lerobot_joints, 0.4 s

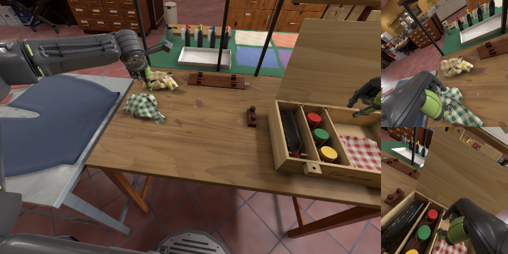R joints 95 78 -86 94 88 -59 22, 519 -421 187, 2 19 -98, 100 -4 1, 12, tips 15 28 124, 15 67 125, 7 44 74, -10 40 66, -21 39 59. L joints 103 43 -107 90 63 -69 82, 611 247 141, 4 -6 -100, -90 -44 -1, 22, tips 15 -21 125, 15 -73 126, 6 -43 74, -10 -40 66, -21 -39 60. Torso joints 365. Base. Head 8 50. Camera 99 10 530, 63 9 -77, 14 -99 0
{"right_j1.pos": 94.7, "right_j2.pos": 78.3, "right_j3.pos": -86.0, "right_j4.pos": 93.9, "right_j5.pos": 88.3, "right_j6.pos": -59.5, "right_j7.pos": 22.5, "right_grip.pos": 13, "right_thumb_x.pos": 14.6, "right_thumb_y.pos": 27.7, "right_thumb_z.pos": 124.3, "right_index_x.pos": 14.7, "right_index_y.pos": 66.7, "right_index_z.pos": 125.3, "right_middle_x.pos": 6.6, "right_middle_y.pos": 43.6, "right_middle_z.pos": 74.3, "right_ring_x.pos": -9.9, "right_ring_y.pos": 40.1, "right_ring_z.pos": 65.8, "right_little_x.pos": -21.1, "right_little_y.pos": 39.2, "right_little_z.pos": 59.3, "left_j1.pos": 103.0, "left_j2.pos": 42.6, "left_j3.pos": -107.3, "left_j4.pos": 89.9, "left_j5.pos": 62.7, "left_j6.pos": -68.8, "left_j7.pos": 82.4, "left_grip.pos": 22, "left_thumb_x.pos": 14.7, "left_thumb_y.pos": -21.4, "left_thumb_z.pos": 124.6, "left_index_x.pos": 14.7, "left_index_y.pos": -72.5, "left_index_z.pos": 125.9, "left_middle_x.pos": 6.1, "left_middle_y.pos": -43.4, "left_middle_z.pos": 74.3, "left_ring_x.pos": -9.8, "left_ring_y.pos": -40.0, "left_ring_z.pos": 66.2, "left_little_x.pos": -20.9, "left_little_y.pos": -39.4, "left_little_z.pos": 59.7, "t1.pos": 365.4, "forward.pos": 0.0, "left.pos": 0.0, "turn_left.pos": 0.0, "pan.pos": 8.1, "tilt.pos": 50.0}

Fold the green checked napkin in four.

{"right_j1.pos": 92.2, "right_j2.pos": 76.5, "right_j3.pos": -83.6, "right_j4.pos": 100.7, "right_j5.pos": 93.0, "right_j6.pos": -56.5, "right_j7.pos": 32.9, "right_grip.pos": 13, "right_thumb_x.pos": 14.6, "right_thumb_y.pos": 28.1, "right_thumb_z.pos": 124.5, "right_index_x.pos": 14.3, "right_index_y.pos": 66.8, "right_index_z.pos": 125.3, "right_middle_x.pos": 6.6, "right_middle_y.pos": 43.4, "right_middle_z.pos": 73.8, "right_ring_x.pos": -9.9, "right_ring_y.pos": 40.1, "right_ring_z.pos": 65.8, "right_little_x.pos": -21.6, "right_little_y.pos": 39.3, "right_little_z.pos": 59.0, "left_j1.pos": 102.6, "left_j2.pos": 45.7, "left_j3.pos": -106.7, "left_j4.pos": 87.0, "left_j5.pos": 63.9, "left_j6.pos": -64.5, "left_j7.pos": 72.6, "left_grip.pos": 22, "left_thumb_x.pos": 14.9, "left_thumb_y.pos": -21.1, "left_thumb_z.pos": 124.7, "left_index_x.pos": 14.4, "left_index_y.pos": -72.7, "left_index_z.pos": 125.8, "left_middle_x.pos": 5.9, "left_middle_y.pos": -44.0, "left_middle_z.pos": 73.8, "left_ring_x.pos": -9.8, "left_ring_y.pos": -40.0, "left_ring_z.pos": 66.2, "left_little_x.pos": -21.5, "left_little_y.pos": -39.1, "left_little_z.pos": 59.0, "t1.pos": 365.1, "forward.pos": 0.0, "left.pos": 0.0, "turn_left.pos": 0.0, "pan.pos": 8.1, "tilt.pos": 50.0}
